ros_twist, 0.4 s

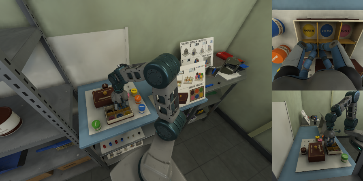R 483 -4 43, -1 0 -100, 78 63 0, 13, tips 0 -13 157, 17 0 156, 0 18 156, -18 0 156. Base. Camera 27 125 672, 62 -33 -71, -47 -88 1

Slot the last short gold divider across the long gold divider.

twist: {linear: {x: 0.000, y: 0.000, z: 0.028}, angular: {x: 0.00, y: 0.00, z: 0.00}}
gripper: {position: 0.013}
thumb: {thumb_x: 0.000, thumb_y: -0.003, thumb_z: 0.000}
index: {index_x: -0.003, index_y: 0.000, index_z: 0.000}
middle: {middle_x: 0.000, middle_y: 0.000, middle_z: 0.000}
ring: {ring_x: 0.000, ring_y: 0.000, ring_z: 0.000}
cmd_vel: {linear: {x: 0.000, y: 0.000}, angular: {z: 0.000}}
